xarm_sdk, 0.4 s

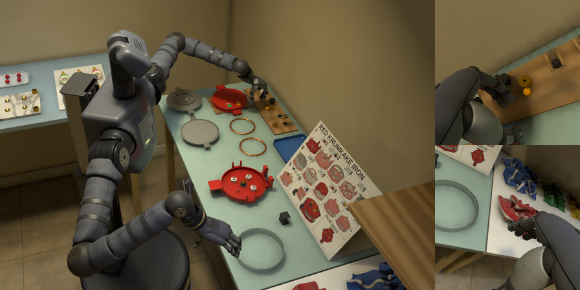R 450 -400 213, 0 0 -100, 99 17 0, 96, tips 15 -12 123, 21 106 124, 4 106 125, -13 107 122, -28 104 102. L 472 566 76, 0 0 -100, -74 -67 0, 34, tips 15 -22 125, 24 -71 125, 7 -72 125, -10 -40 66, -21 -39 59. Base. Camera 559 -1181 1295, -11 74 -66, 98 18 4
right.set_servo_cartesian([450.3, -399.9, 213.2, 180.0, 0.0, 99.8])
right.set_gripper_position(850)
right.move_thumb(15.0, -12.1, 123.0)
right.move_index(21.1, 105.7, 124.2)
right.move_middle(4.0, 106.4, 125.3)
right.move_ring(-12.5, 106.7, 121.6)
right.move_little(-28.2, 104.4, 102.2)
left.set_servo_cartesian([471.7, 566.0, 76.1, -180.0, 0.1, -48.0])
left.set_gripper_position(304)
left.move_thumb(14.7, -22.0, 124.7)
left.move_index(23.8, -71.0, 125.5)
left.move_middle(6.7, -71.7, 125.2)
left.move_ring(-10.1, -40.4, 66.0)
left.move_little(-21.2, -39.4, 59.1)
base.move(0.0, 0.0, 0.0)

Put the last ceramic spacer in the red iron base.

right.set_servo_cartesian([450.2, -399.9, 213.2, 180.0, 0.1, 99.8])
right.move_thumb(14.9, -12.0, 123.1)
right.move_index(21.1, 105.6, 124.3)
right.move_ring(-12.6, 106.7, 121.6)
right.move_little(-28.2, 104.3, 102.2)
left.set_servo_cartesian([478.3, 664.0, 73.1, -179.7, 0.4, -45.6])
left.set_gripper_position(305)
left.move_thumb(14.8, -21.9, 124.7)
left.move_index(23.8, -70.7, 125.4)
left.move_ring(-10.1, -40.4, 66.1)
left.move_little(-21.7, -39.5, 58.2)
